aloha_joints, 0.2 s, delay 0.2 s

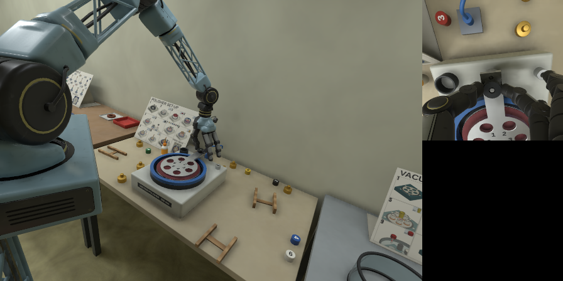R joints -53 55 -32 97 41 40 74, 664 357 151, 1 -1 -100, 28 -96 1, 27, tips 0 -27 176, 30 95 176, 0 23 178, -30 95 176. Torso joints 646. Base. Camera 162 -456 630, 52 75 -41, 85 -51 13
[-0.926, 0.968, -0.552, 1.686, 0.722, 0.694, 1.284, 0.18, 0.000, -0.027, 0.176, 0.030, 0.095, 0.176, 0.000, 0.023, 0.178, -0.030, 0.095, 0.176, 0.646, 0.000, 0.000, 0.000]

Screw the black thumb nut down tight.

[-1.037, 1.034, -0.724, 1.688, 0.915, 0.789, 1.961, 0.08, 0.000, -0.014, 0.171, 0.030, 0.095, 0.176, 0.000, 0.004, 0.170, -0.030, 0.096, 0.176, 0.647, 0.000, 0.000, 0.000]
